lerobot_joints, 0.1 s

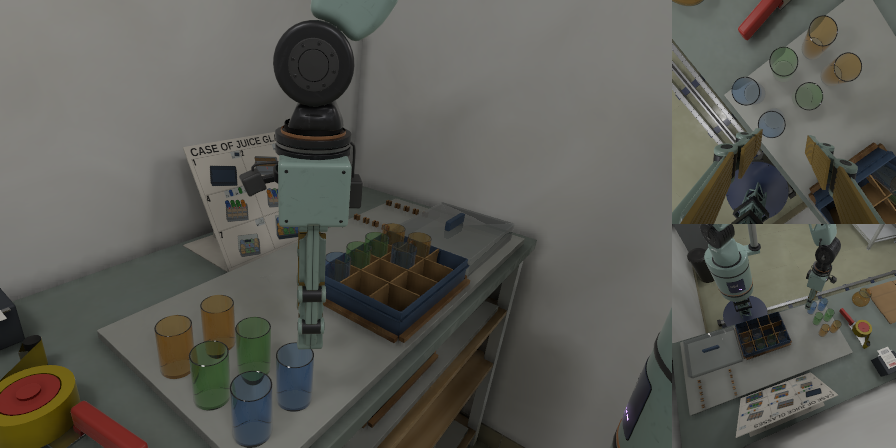R joints -38 31 118 -2 31 -5, 545 394 992, 1 -2 -100, 70 -71 2, 76. Torso joints 151. Camera 202 780 1363, 57 -72 -40, -77 -64 5
{"j1.pos": -38.0, "j2.pos": 31.0, "j3.pos": 118.5, "j4.pos": -2.3, "j5.pos": 31.0, "j6.pos": -4.9, "grip.pos": 43, "t1.pos": 150.9}

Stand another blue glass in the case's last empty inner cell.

{"j1.pos": -39.4, "j2.pos": 31.9, "j3.pos": 117.3, "j4.pos": -0.2, "j5.pos": 30.7, "j6.pos": -5.4, "grip.pos": 43, "t1.pos": 150.9}
